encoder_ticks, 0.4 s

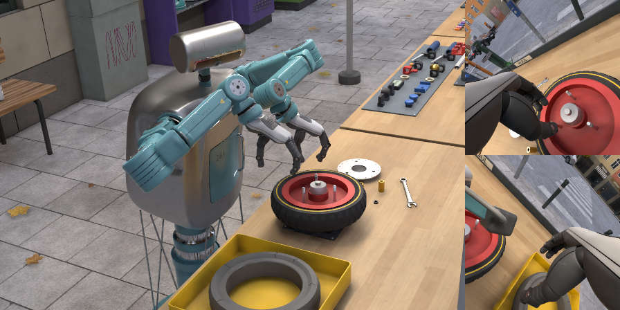R joints 127 65 -76 126 88 -96 60, 450 -262 271, -1 0 -100, 100 0 -1, 75, tips 15 2 124, 21 92 125, 4 92 125. L joints 128 -8 -93 88 85 -107 121, 463 -64 201, -1 1 -100, -86 -51 0, 34, tips 15 -23 124, 21 -72 125, 4 -71 125. Torso joints 223. Base. Camera 1050 -1588 1020, -43 79 -44, 89 45 -8
3487,2790,1182,3478,3048,961,2728,75,15,2,124,21,92,125,4,92,125,3500,1962,995,3052,3021,836,3426,34,15,-23,124,21,-72,125,4,-71,125,223,0,0,2048

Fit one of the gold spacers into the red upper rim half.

3484,2788,1179,3473,3043,964,2726,75,15,2,124,21,92,126,4,92,125,3498,1962,993,3045,3018,839,3420,34,15,-22,124,21,-72,125,4,-71,125,223,-62,-10,2086
